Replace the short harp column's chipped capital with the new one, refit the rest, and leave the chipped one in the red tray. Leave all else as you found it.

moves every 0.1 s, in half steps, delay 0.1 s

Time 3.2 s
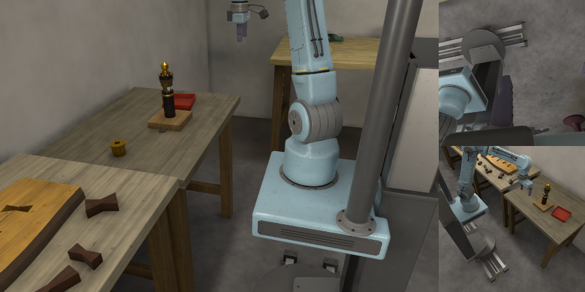C530 R516572561500600500530500595072e546505487

hold
B500496500
B500487500
B500475500
B500462500
B500452501
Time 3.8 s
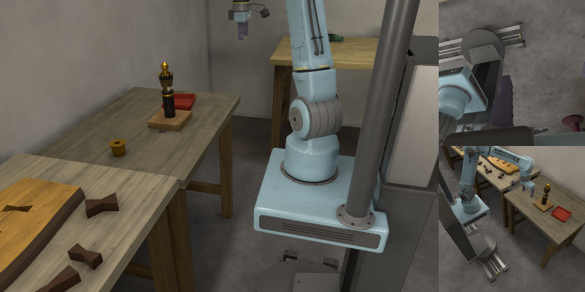C530 R518572568500600501530499595072e548505492

B499445501
B499440501
B500440500
B500441500
B499446500
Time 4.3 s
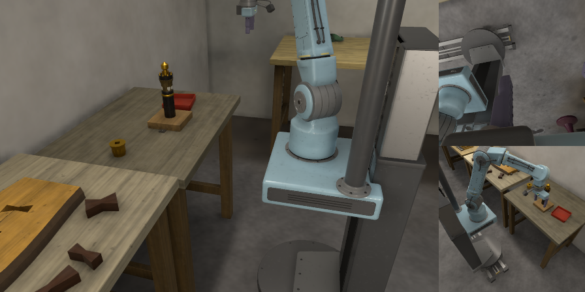C530 R527572598500600500529500596072e556505520

B499453501
B500463501
B500474500
B500487500
hold
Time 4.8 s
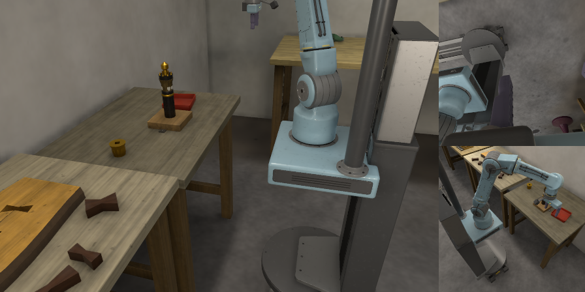C530 R533572618500600500529500596072e563506543

hold
hold
hold
hold
R483504494500520500470
R465508490500542500500
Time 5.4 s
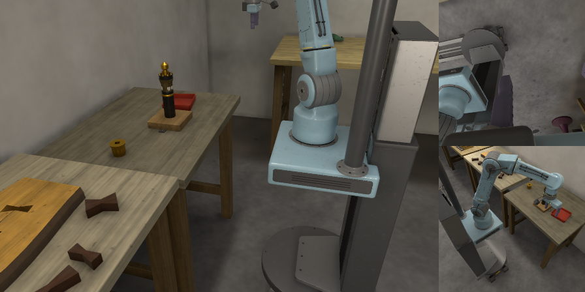C530 R533572617500600501529500596072e563505543

R448510484500562500500
R439512481500576500500
R434514477500582500500
R435514479498582499500
R435514479500582500500
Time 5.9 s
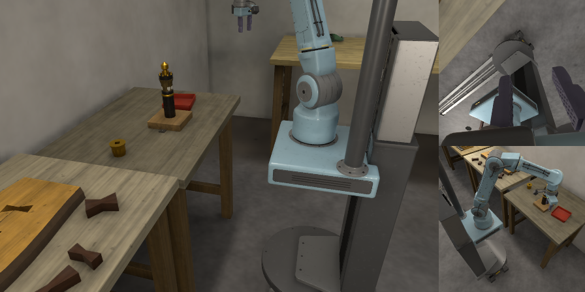C530 R519575613500600501578500563042e557506543

R431514478500584500500
R431514478500584500500
R431516478500586500500
R431516478500586500500
R431514478500586500500
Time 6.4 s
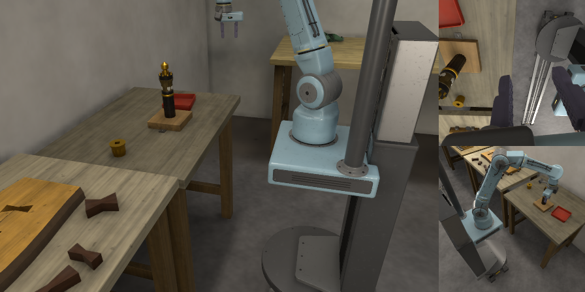C530 R501579607500600500599500488042e546509542

R431514478500586500500
R428516476500590500500
R428516476500592500500
R428516476500594500500
R426516476500594500500e448526492
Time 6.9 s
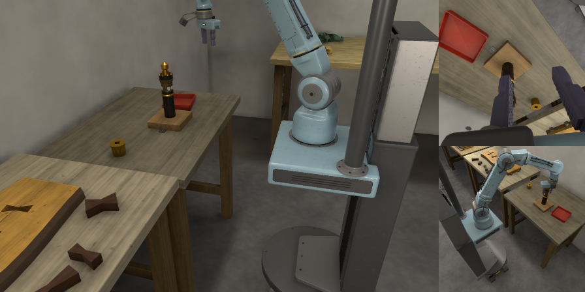C530 R481583601500600500558500418042e532514540

R426516476500592500500
R425516478500594500500
R422516474500596500500
R424516475502596501500
R424518475502596501500
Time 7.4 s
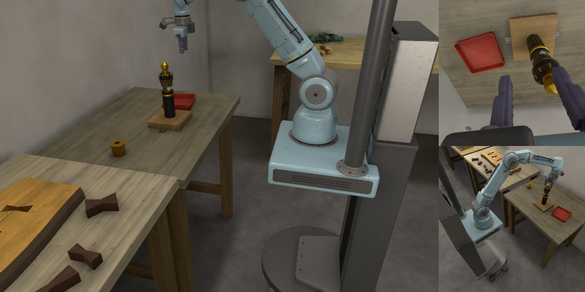C530 R460587594501600499472500404042e516523537

R433516479500584500500
R452510485500562500500
R471506492502538501500
R489502496502516501500
R498500499500504500500
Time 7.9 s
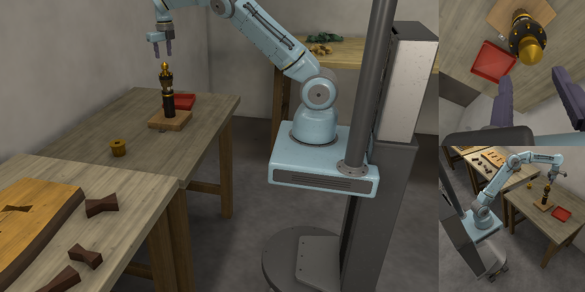C530 R445590589500600500418500442042e503533533

hold
hold
R502514494
R506530489
R505544487
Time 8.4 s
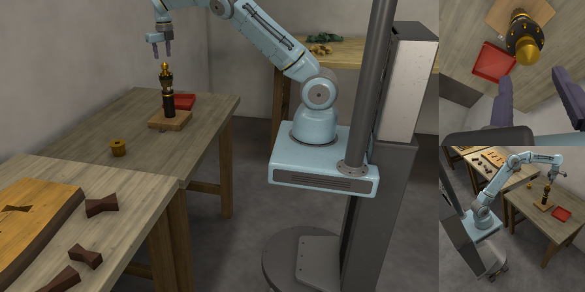C530 R445592589500600500417500444042e503533532

R501550490
R498540495
R495526496
R497512497
hold
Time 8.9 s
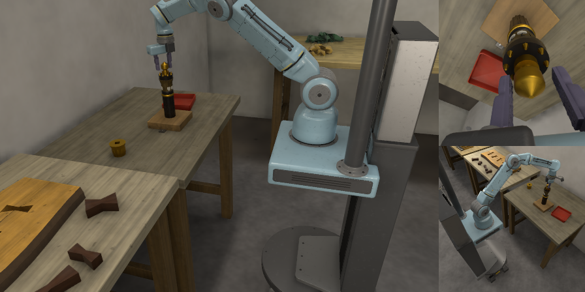C530 R445602586500600500417500444042e501535530

hold
R499500502500500500491
hold
R500500500
hold
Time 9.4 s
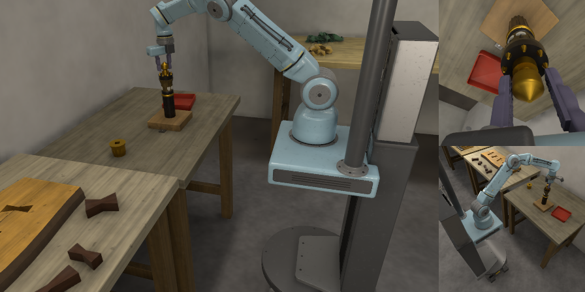C530 R444603586500600500417500444033e501535530

R500500500500500500467
hold
R502500501
hold
hold
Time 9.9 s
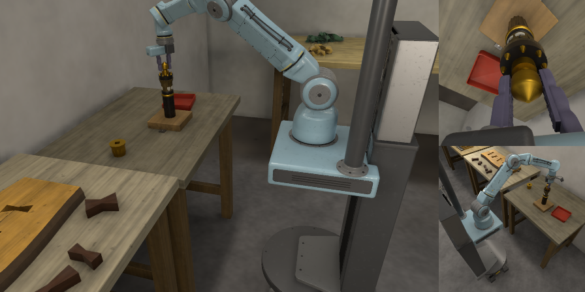C530 R444603586500600500417500444029e501535530

hold
R501500504500472500500
R496500505500442500500
R494500506500416500500
R491500507500396500500
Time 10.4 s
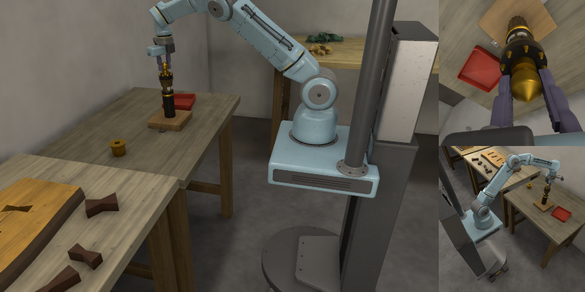C530 R444603586500600500431500428028e502535532

R490500505500390500500
R489500502499388502500
R489500500497388501500
R488500498498386499500
R491498495498388499500
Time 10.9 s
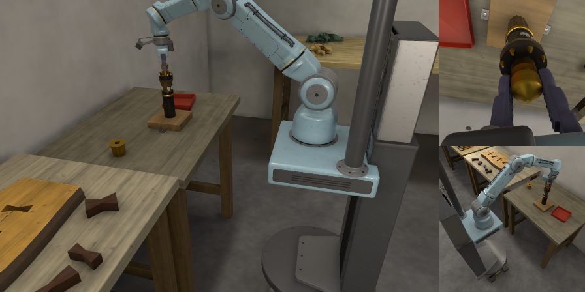C530 R440603587500600501525501403028e504535539

R492498493498390499500
R494498492498388499500
R497498490498390499500
R500498489498388499500
R501498490498388499500
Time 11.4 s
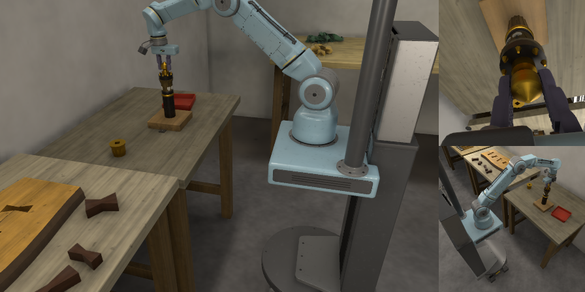C530 R438603585500600501596500473028e507535544

R503498491498388499500
R505498491500390500500
R509498493500388500500e522492523
R510498495499388502500
R512498496499388502500
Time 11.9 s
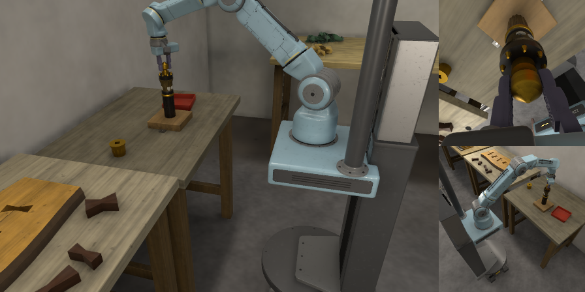C530 R439603581500600500571500570028e511533549

R513498498499390502500
R513498500499394502500
R511498504499392502500
R511496506497394501500
R510496508497394501500
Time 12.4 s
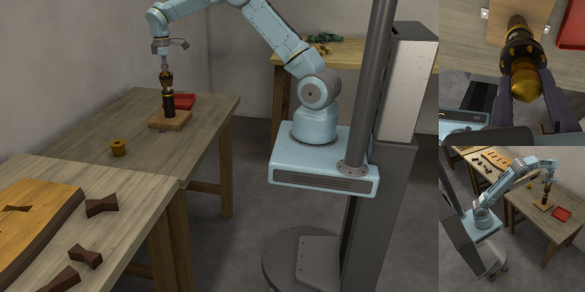C530 R442603580500600501476500597028e516531554

R509496510497398501500
R507496511497398501500
R504496512498400499500e513512530
R502496511498400499500
R500496513498402499500
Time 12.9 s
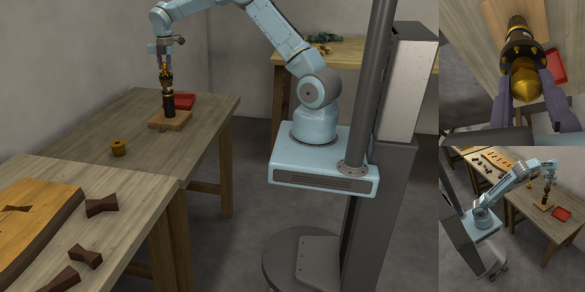C530 R445603583500600501406500533028e521533560

R500496513498402499500
R499496510498414499500
R497496508500430500500
R498496506500456500500
hold
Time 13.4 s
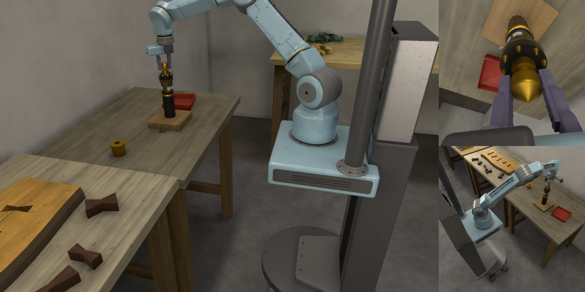C530 R444603586500600500412500453028e522536565

hold
R500500500500500500500
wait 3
R500500500500500500512
hold
hold
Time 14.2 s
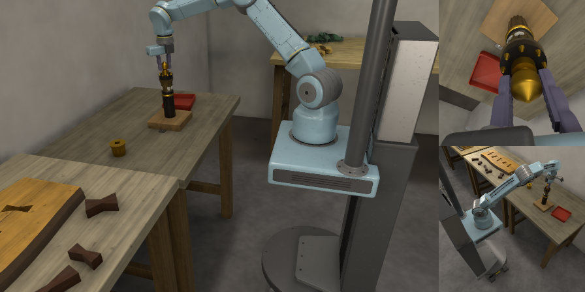C530 R444603586500600500416500446028e522536566

R500500500
hold
R503500499500508500500
R506498500500518500500
R510498497500540500500
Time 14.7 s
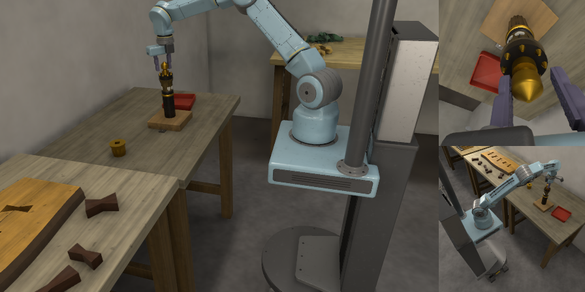C530 R444603586500600500414500448041e522536566

R509498493500568500500
R505500485500586500500
R502502484500594500500
R499500485500598500500
R495500483500600500500
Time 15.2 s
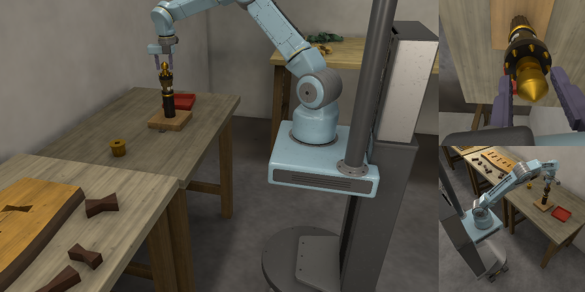C530 R446603583500600500401500510041e522532561

R493500485501602498500
R488500487501600498500e486498480
R485500488500600500500
R484500492500604500500
R482500496500606500500
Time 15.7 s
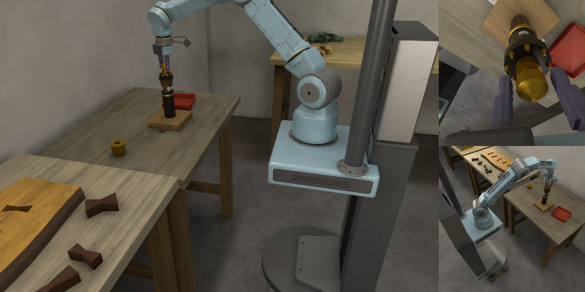C530 R444603580500600500452500588041e518530555

R481500500500608500500
R482500502501610498500
R482500504501610498500
R484502509500612500500
R486500514500612500500
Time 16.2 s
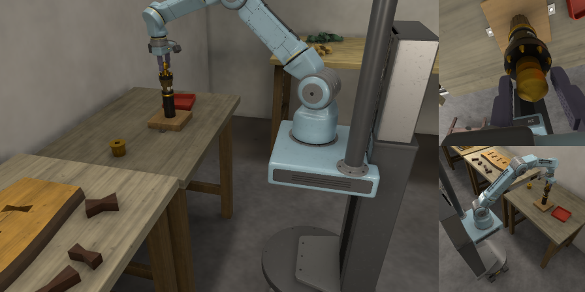C530 R439602579500600500550500586041e512532549

R490500518500612500500
R491502518500610500500
R498500518501614498500e487512495
R502500518501610498500e489510496
R506502519500610500500
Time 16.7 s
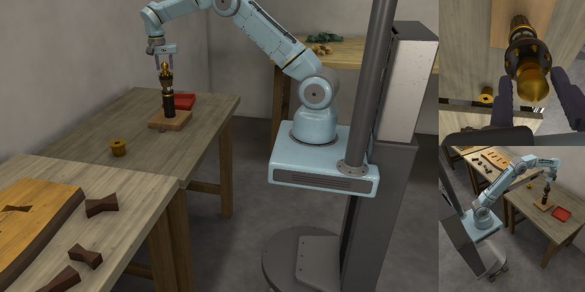C530 R436602584500600500599500486041e506536545

R507500515500610500500
R512500515500612500500
R514500514500612500500
R518500509500610500500
R520500505500612500500
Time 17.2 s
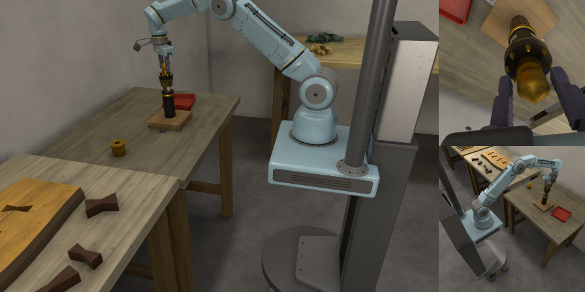C530 R439603588500600500547500411041e504537541

R519500500501612498500
R518500496501612498500
R516500491500604500500
R512500489500594500495
R506500489500574500500
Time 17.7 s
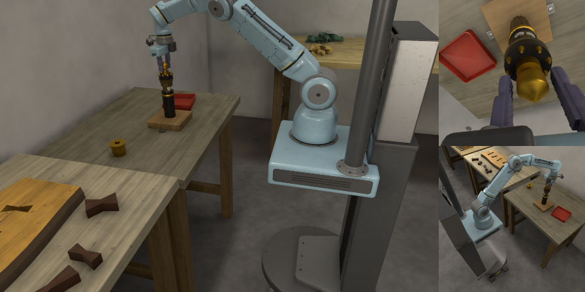C530 R444602588500600500447500415041e502535533

R501502490501548498460
R498500493501524498500
R498500499500508500500
hold
hold
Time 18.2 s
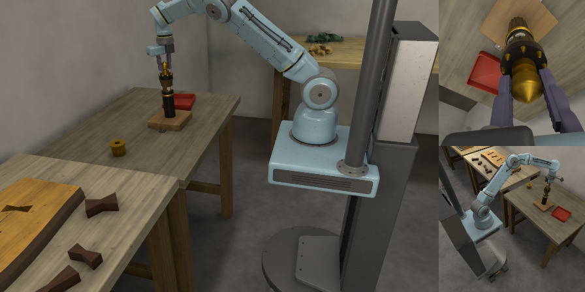C530 R444602586500600500417500444029e500536529

R499500504502482501500
R496500505502456501500
R493500508500428500500
R491500507499406502500e515496535
R487500506499394502500e517496536
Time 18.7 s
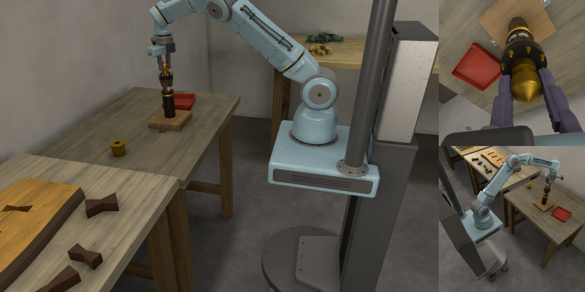C530 R444602586501600500439500421028e501535532

R486500504499390502500
R485500501499388502500
R486500497497388501500
R487500495497388501500
R488500492497390501500
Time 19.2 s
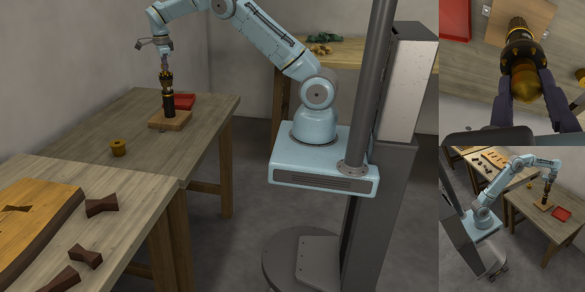C530 R440602587500600501537501407028e504535540

R491500490497390501500
R494500487497390501500
R496500488498390499500
R498500487498390499500
R503500486498390499500
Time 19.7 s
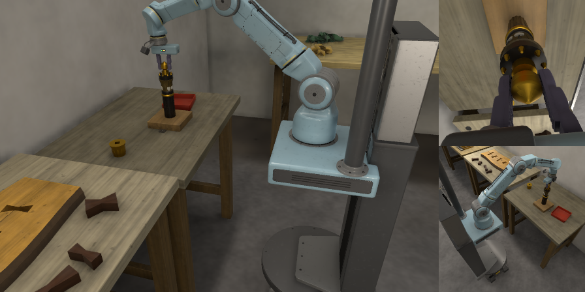C530 R438602584500600501599500487028e507535544

R505498487498388499500
R508498488500392500500
R510498491500390500500e522492523
R512498491500390500500
R514498496500390500500
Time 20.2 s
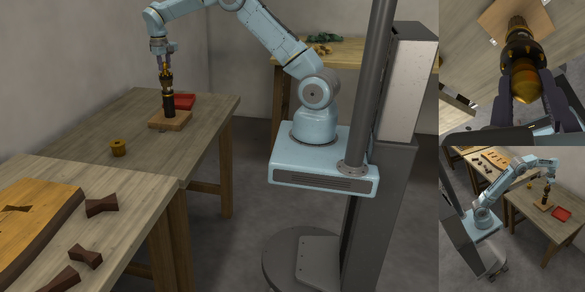C530 R439602581500600500561500580028e512533549

R513498498498394499500
R515498501498394499500
R514498503497394501500
R513498507497394501500
R510498508497400501500
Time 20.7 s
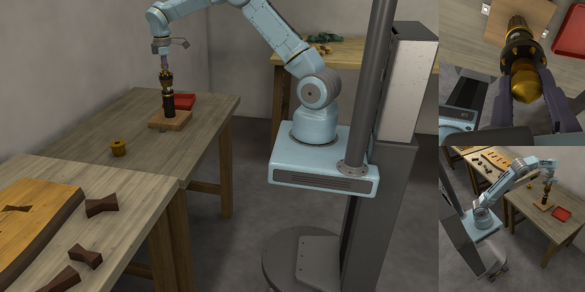C530 R442602580500600501463500593028e517531554

R509498510498398499500
R507498511498398499500
R504498512498400499500
R502498513498402499500e511514529
R500498513498402499500e508518531
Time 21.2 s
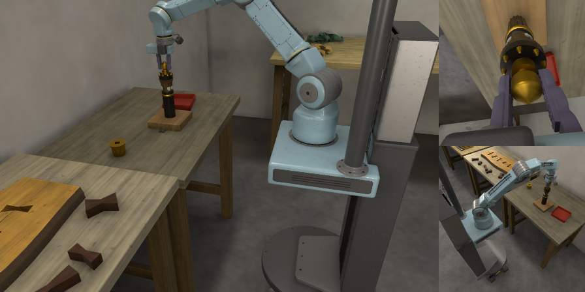C530 R445602583500600501403500523028e521532560

R498498512498410499500
R496498511498422499500
R497498508498444499500
R499498504500474500500
hold
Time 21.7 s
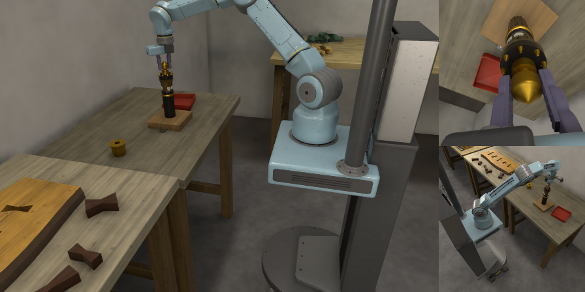C530 R444602586500600500414500449028e522536566

hold
R499498502500500500512
hold
hold
hold
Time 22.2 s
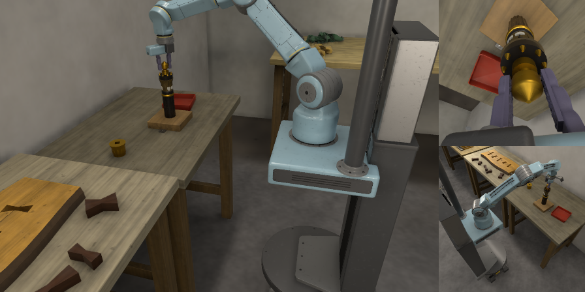C530 R444602586500600500416500446035e522536566

R503500499500506500500
R506500500500518500500
R510500497500536500500
R509500493500562500500
R507500487500584500500
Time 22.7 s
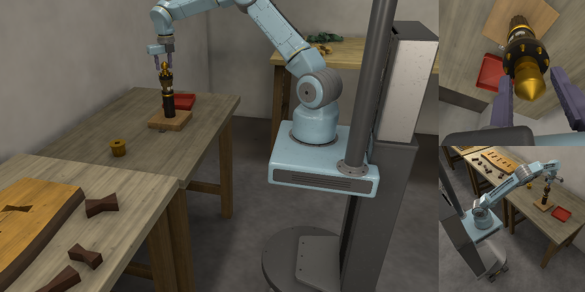C530 R445602586500600500409500459041e523535565

R502500484500594500500
R500500483500598500500
R495500483500598500500
R493500485501602498500
R488500487501602498500e486498480
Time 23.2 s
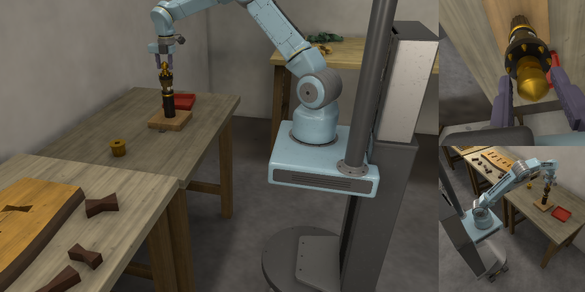C530 R446602582500600500410500544041e521531559

R485500488500602500500
R486502493500602500500
R483500494500606500500
R482500498500606500500
R482500502501608498500
